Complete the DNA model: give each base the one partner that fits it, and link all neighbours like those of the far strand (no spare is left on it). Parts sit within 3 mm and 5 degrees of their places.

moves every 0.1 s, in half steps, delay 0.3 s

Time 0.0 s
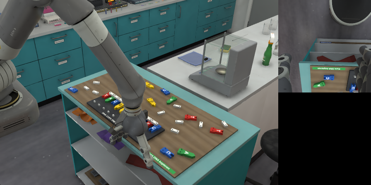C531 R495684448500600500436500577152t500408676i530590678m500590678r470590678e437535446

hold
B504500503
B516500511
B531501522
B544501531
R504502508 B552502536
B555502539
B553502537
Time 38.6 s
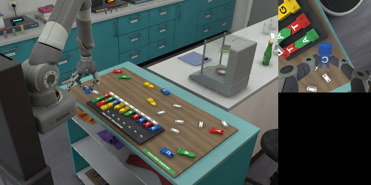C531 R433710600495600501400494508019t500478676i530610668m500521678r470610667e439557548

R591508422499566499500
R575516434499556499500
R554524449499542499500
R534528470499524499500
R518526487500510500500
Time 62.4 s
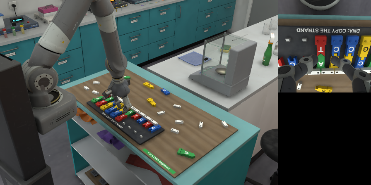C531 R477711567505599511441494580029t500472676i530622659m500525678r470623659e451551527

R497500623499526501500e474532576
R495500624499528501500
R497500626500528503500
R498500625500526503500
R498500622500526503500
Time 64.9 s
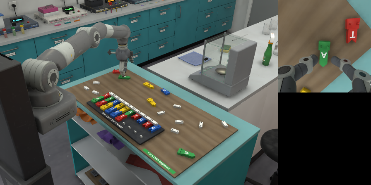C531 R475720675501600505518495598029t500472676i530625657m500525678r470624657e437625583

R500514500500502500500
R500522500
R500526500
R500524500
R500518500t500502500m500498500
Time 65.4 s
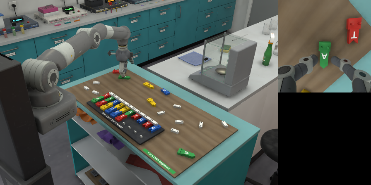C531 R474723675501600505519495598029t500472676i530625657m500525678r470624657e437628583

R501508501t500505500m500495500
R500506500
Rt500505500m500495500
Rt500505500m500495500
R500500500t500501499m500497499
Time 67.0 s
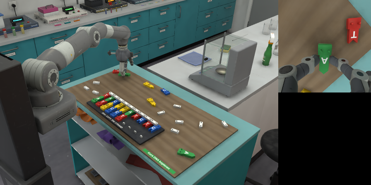C531 R475716673501600505518495598020t500477676i530612667m500520678r470611667e437616583

R505484421499486501500
R507494406499480501500
R509500393499478501500
R510500379497476500500
R511502367497474500500
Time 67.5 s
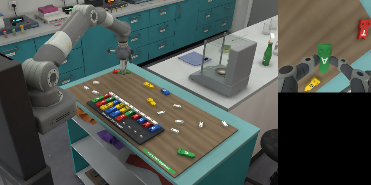C531 R476710654500600506503494600020t500477676i530611668m500520678r470610667e438589574

R510500366499474501500
R511500365499474501500
R511502365497472500500
R511502367496472501500
R511500367496474501500
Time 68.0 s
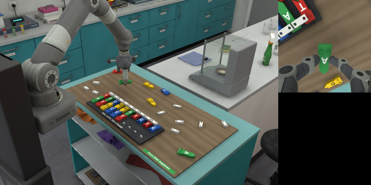C531 R479710618499600507479493597020t500477676i530611668m500520678r470610667e445568556

R512500366499474501500
R511500365499472501500
R512502366499472501500
R511506370499474501500
R509510380497476500500
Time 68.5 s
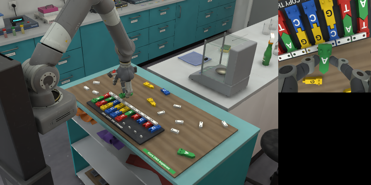C531 R482710585498600505456494590020t500477676i530611668m500520678r470610667e453557536

R508516400497480500500
R504524427499486501500
R504530456499492501500
R504528480
R500520494
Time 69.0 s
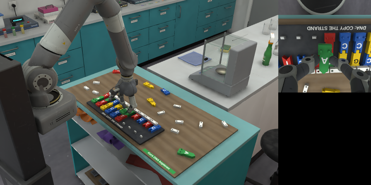C531 R484713553497600504436495577020t500477676i530611668m500520678r470610667e460554519

R500512500499500499500
R500506500
hold
hold
R500502500
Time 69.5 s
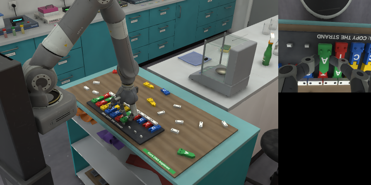C531 R485719549497600504434495575020t500477676i530611668m500520678r470610667e463557521

R499506499500500497500
R499508499
R500510500
R501510501
R501510501
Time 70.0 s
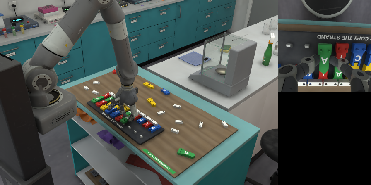C531 R485720548498600504434496575020t500477676i530611668m500520678r470610667e463558522

R499510501
R500510500
R500508500
R500504500
R500502500
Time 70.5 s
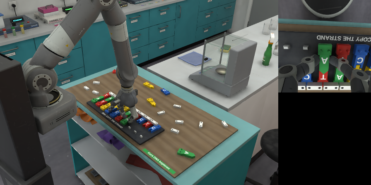C531 R485723549498600504434496575020t500477676i530611668m500520678r470610667e465560524

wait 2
Rt500503499m500496499
Rt500501500m500499500
Rt500499500m500501500
Rt500498500m500502500
Rt500498500m500502500
hold
R500500500t500497500m500503500
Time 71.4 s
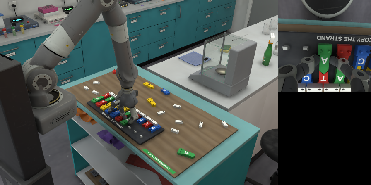C531 R485723549498600504434496575022t500476676i530611668m500521678r470610667e465560524

R500496500
R500492500t500497500m500504500
R500480500t500499500
R499466501i500507495m500502500r500507495
R501456510500504500500i500510492r500510493
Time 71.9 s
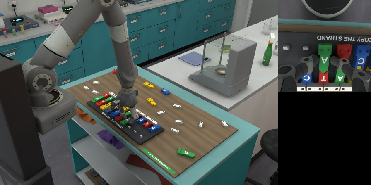C531 R485722549498600504434496575028t500473676i530611668m500524678r470610667e465560524

R507454523500510500500i500511491r500510493
R517462549500522500500i500508493r500508494
R524472575499534501500i500505496r500505496
R530486597499544501500i500503498
R534498611501550501500r500502498
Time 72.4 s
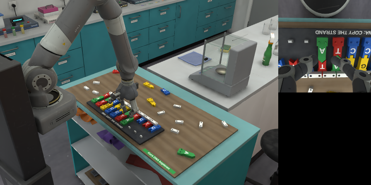C531 R487711557499600504444496583029t500472676i530622659m500525678r470622659e458553522

R537500617501552501500
R538500619500552500500
R537500620501552499500
R535500618501552499500e481548575
R537500617501552499500
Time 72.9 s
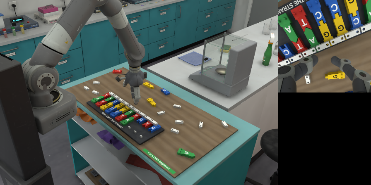C531 R496710584499600504485496599030t500472676i530625657m500525678r470624657e456561540

R537500617501552499500
R538500619501554499500
R538500616501552499500
R533504604503546497500
R533508594503542497500
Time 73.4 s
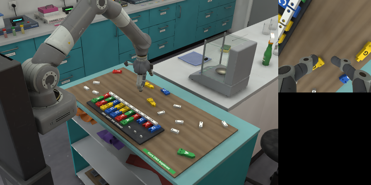C531 R506710618501600504536496593030t500472676i530624657m500525678r470624657e452579560

R529514584501538499500
R528522574501532499500
R519530555503524497500
R512532529503514497500
R506528510
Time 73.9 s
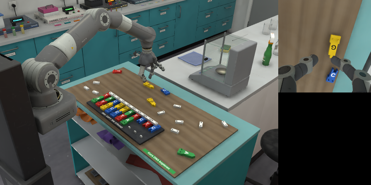C531 R514713643503600502569496572030t500472676i530624657m500525678r470624657e453605573

R505522503
R503512500
R501506499
hold
hold
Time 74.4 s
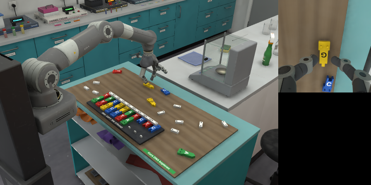C531 R516720648504600503574495567030t500472676i530624657m500525678r470625657e454615574

hold
R499506499
R499516499
R499524499
R500526500
R500520500
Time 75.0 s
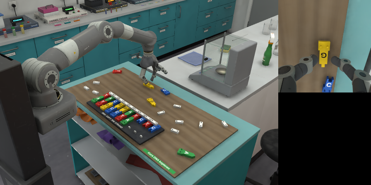C531 R516721647504600503574495568030t500472676i530624657m500525678r470625657e454616574

R500514500t500504500m500496500
R500508500t500505500m500495500
R500504500t500505500
Rt500505500m500495500
Rt500501500m500499500
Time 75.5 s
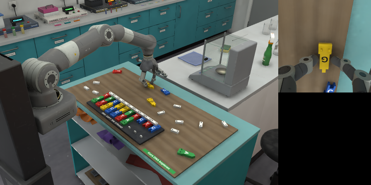C531 R516727647504600503574495567025t500475676i530624657m500523678r470625657e455620574

Rt500503499i500499501m500495498r500497503
Ri500496503r500494505
Rt500504498i500495505m500494498r500493506
R500496500t500504499i500495504m500495499r500493506
R500488500i500493505r500492506
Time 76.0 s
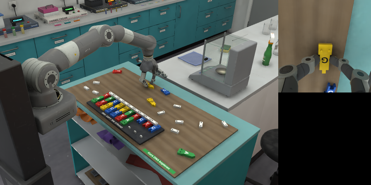C531 R516727647504600503574495567020t500477676i530622660m500521678r470621660e455620574

R500472500i500494505r500495504
R499458499t500503499i500494504r500498502
R496446490500496500500i500495503r500498501
R494442476500490500500i500498501r500499500
R492452451499480501500i500499501r500501499
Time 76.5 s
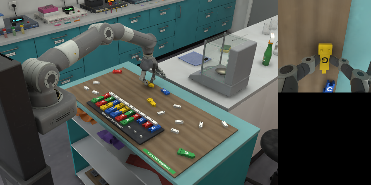C531 R516721647504600504574494568020t500478676i530614665m500521678r470614666e454615574

R486466430499472501500r500499501
R483480411500464500500
R476492398500458500500
R476498385499454501500i500499500r500499500
R474500377497450503500
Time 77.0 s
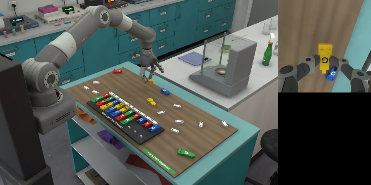C531 R513710632504600505557494582020t500478676i530611667m500521678r470612667e452590567

R472500372497448503500
R473502369499448501500m500494498r500499500
R473502369499448501500
R474500371499448501500
R474500371497448500500
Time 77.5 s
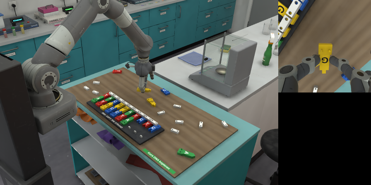C531 R504710595501600506507494600020t500478676i530610668m500521678r470610668e456568548

R473500369497448500500e510462427
R472502372499448501500e512468426
R474506377499450501500
R476512385499454501500
R480520408499462501500
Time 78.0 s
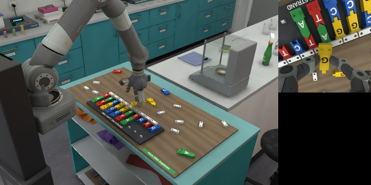C531 R498710563499600506461494592020t500478676i530610668m500521678r470610668e460556525

R487526434499472501500
R492528464499486501500
R497526484499494501500
R499520496
R500512500
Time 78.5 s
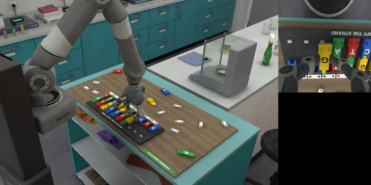C531 R493716540497600505434494575020t500478676i530610668m500521678r470610668e465556512

hold
hold
hold
R500502500
R501506499503500500500
R501508499
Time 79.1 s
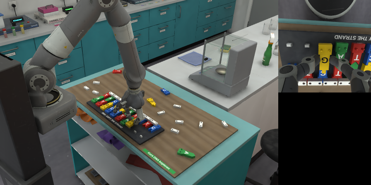C531 R493719540496600504434494575020t500478676i530610668m500521678r470610668e467558513

R499508499
R500510500
R500512500
R500510500
R500510500
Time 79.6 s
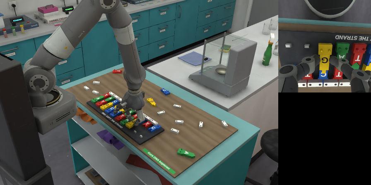C531 R493721540496600506434493575020t500478676i530610668m500521678r470610668e469559513

R500508500
R500504500
R500502500
hold
hold
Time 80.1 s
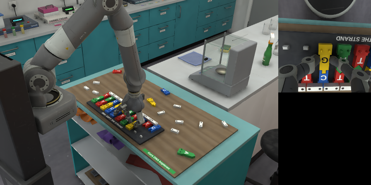C531 R493723540496600506434493575020t500478676i530610668m500521678r470610668e471561514

Rt500501499m500497499
Rt500501500m500500501
Rt500498500m500502500
Rt500498500m500503500
hold
Rt500498500m500501500
R500498500t500497500m500502500
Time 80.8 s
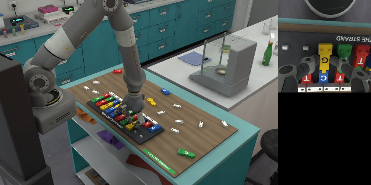C531 R493723540496600506434493575023t500476676i530610668m500523678r470610668e471561514

R500494500
R500486500t500497500i500503498m500502500r500504498
R500472500i500509494r500509494
R504462496500504500500i500510493m500501500r500510493
R512456489500508500500i500510493r500510493
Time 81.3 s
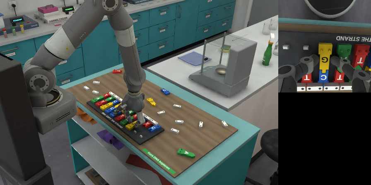C531 R493722540496600506434493575028t500474676i530611667m500525678r470610667e470560513

R530458476500516500500i500506495r500507494
R552466459499528501500i500504496
R574480442499540501500r500502498
R592492432500550500500i500502498r500502499
R600498422500554500500
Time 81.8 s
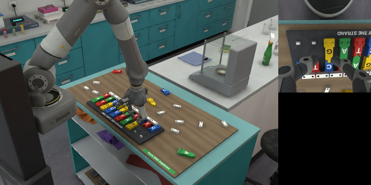C531 R499711535497600506444494583030t500472676i530623659m500525678r470623658e465554506

R601500421500556500500
R601500421499556501500e531528483
R601500421497556500500
R600502423499554499500
R597506422499554499500
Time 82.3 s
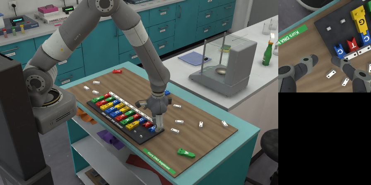C531 R529710512499600506498494600030t500472676i530625656m500526678r470625657e472559498

R588514430499548499500
R573524446499538499500
R549530465499526499500
R525532480499514499500
R509528492
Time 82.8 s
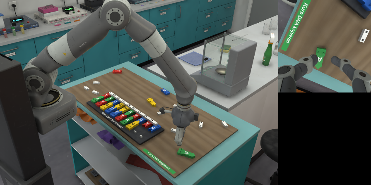C531 R552713494501600505539495592030t500472676i530625656m500526678r470625657e483572494

R501520499
R499512501501500499500
hold
hold
hold
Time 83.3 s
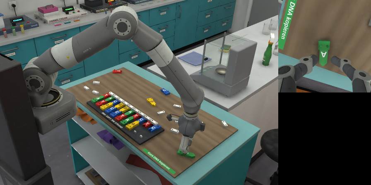C531 R555720492502600505545495589030t500472676i530625656m500526678r470625657e487578493

hold
R500508500
R499518499
R497526500
R499526501
R500520500
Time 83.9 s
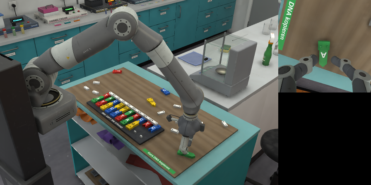C531 R555721492502600505545494589030t500472676i530625656m500526678r470625657e488579492

R500514500t500504500m500495500
R499510499t500505500
Rm500495500
R500500500t500505500m500494500
Rt500501500m500499500
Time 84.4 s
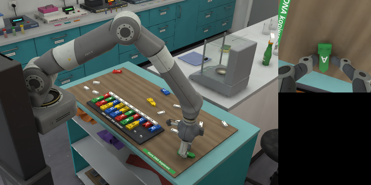C531 R555727492502600505545494589027t500474676i530625656m500524678r470625657e490582492

Rt500502499i500497503m500495498r500498502
Rt500502499i500495505r500495504
Rt500504499i500493506m500494498r500494505
R499496501i500492506r500495504
R499488501i500496503r500494505
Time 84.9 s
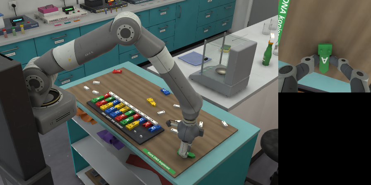C531 R555727491502600505545494589020t500476676i530623658m500520678r470623659e490582492

R500472500i500495504r500494505
R499458501i500495504
R491446505500494500500r500499501
R479442516500486500500i500498501r500501499
R455450534499474501500
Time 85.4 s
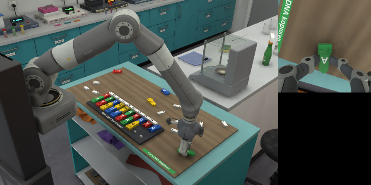C531 R555721492502600505545494589020t500477676i530614666m500520678r470614666e487578492

R432466550499458501500r500501499
R411482565500444500500i500499501
R399494573500436500500
R393500578500434503500
R393500581500432503500
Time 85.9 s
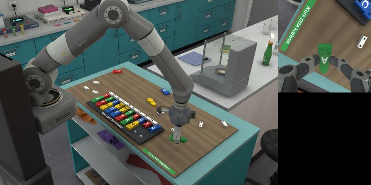C531 R537710505501600505508494600020t500477676i530612667m500520678r470612667e477564494

R395504580501432501500i500500499e468472531
R398508575501438501500e474480534
R412516564500448503500e485492529
R435522547499460501500
R460528530501474501500
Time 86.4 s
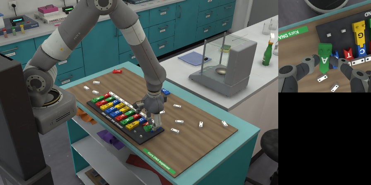C531 R508711526497600505448495585020t500477676i530610668m500520678r470612667e468556502

R481528514501488501500
R496522504
R500516500
hold
hold
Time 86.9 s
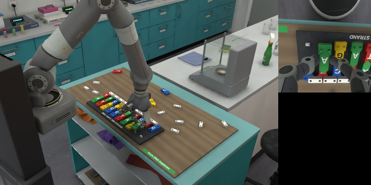C531 R500718532496600504434495575020t500477676i530611667m500520678r470612667e469558507

R500500500
hold
hold
R499502499500500497500
R497506497
R497508500499498499500
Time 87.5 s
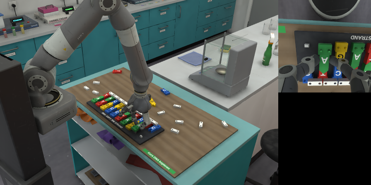C531 R500719532496600504434494575020t500477676i530611667m500520678r470612667e470559507

R500508500
R501510501
R500510500
R500510500
R500510500
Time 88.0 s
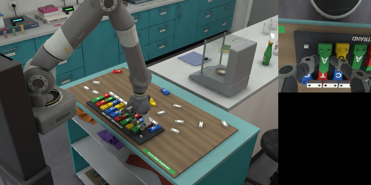C531 R500721532497600503434496575020t500477676i530611667m500520678r470612667e471560509

R500508500
R500506500
hold
R500500500
hold
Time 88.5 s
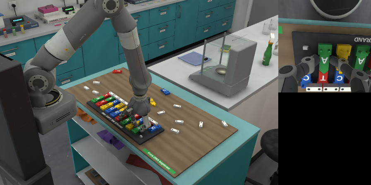C531 R500723532497600503434496575020t500477676i530611667m500520678r470612667e473562510

hold
Rt500502499m500497499r500502498
Rt500501500m500499500r500501500
Rt500498500m500502500r500501500
Rt500497500m500503500
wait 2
R500498500t500498500m500503500
R500496500m500504500
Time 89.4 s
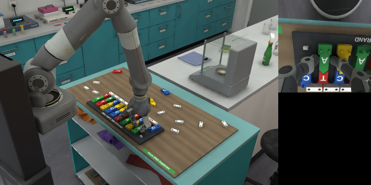C531 R500723531497600503434496575023t500474676i530611667m500521678r470612667e473562509

R500486500m500504500
R500472500
R501460504500504500500i500506496r500506496
R503454513500512500500i500509494r500507494
R509458532500526500500i500509493r500507495
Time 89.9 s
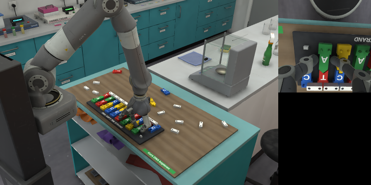C531 R500721532497600503434496575029t500473676i530611667m500525678r470612668e470560508

R516466558500546500500i500508494r500509493
R522480582500564500500i500506495r500507494
R527492597500578500500
R529500605500584500500r500502498
R530500610501586501500r500504496
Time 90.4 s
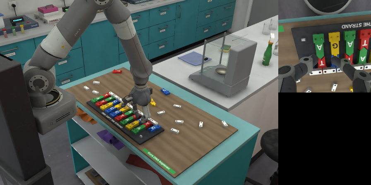C531 R504710544499600504463496593030t500473676i530623658m500526678r470623659e463555515

R530500610500588500500
R530500610501588499500
R529502608501586499500
R529506605501584499500r500503497
R527514594501576499500
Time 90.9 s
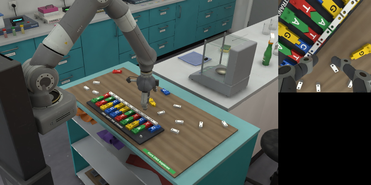C531 R512710574502600504545496589030t500473676i530624657m500526678r470622660e458563540

R522522576501562499500e479556570
R514528552500542497500e487550552
R508532527500522497500r500503497e500536527
R505530509501510499500e506524513
R503522500
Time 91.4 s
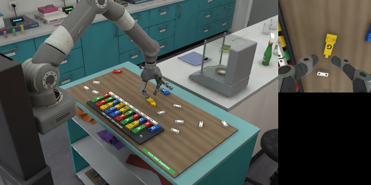C531 R518715597504600502590496544030t500473676i530624657m500526678r470621661e452579560

R500512500r500503497
hold
R500500497r500503497
Rr500503497
Rr500506494
